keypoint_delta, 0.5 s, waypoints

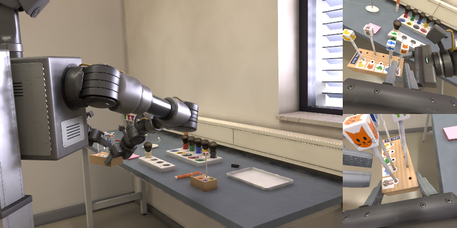R -278 405 1566, -56 65 51, 68 0 74, 70. L -300 326 1541, 56 58 59, 74 -4 -67, 17. Camera 478, -1 13 99, 100 5 0

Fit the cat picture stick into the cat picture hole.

R500500499507498509493498494 L516518519503498498503498499
